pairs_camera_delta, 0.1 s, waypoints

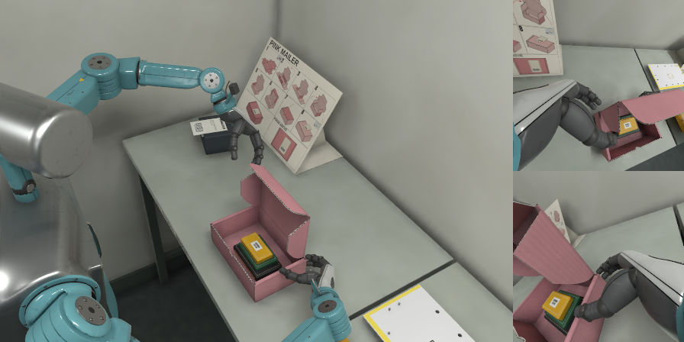R 103 238 1198, -67 -14 73, 74 -25 62, 76, tips 23 1 124, 21 92 125, 4 91 125. L -28 -35 1273, 1 97 -23, -70 -16 -69, 65, tips 15 -7 125, 21 -87 126, 4 -86 126. Base. Camera 1037, 0 -75 -66

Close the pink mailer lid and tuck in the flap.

R: position x=-1 y=+12 z=+9 rotation rx=-0.1 ry=+1.4 rz=-1.6 grip=-14 thumb thumb_x=-28 thumb_y=+21 thumb_z=-4 index index_x=+0 index_y=+0 index_z=+0 middle middle_x=+0 middle_y=+0 middle_z=+0 | L: position x=+67 y=+25 z=-63 rotation rx=-0.2 ry=-2.2 rz=+4.6 grip=-1 thumb thumb_x=+0 thumb_y=+0 thumb_z=+0 index index_x=+0 index_y=+0 index_z=+0 middle middle_x=+0 middle_y=-1 middle_z=+0 | base forward=+0 left=+0 turn_left=+0.0
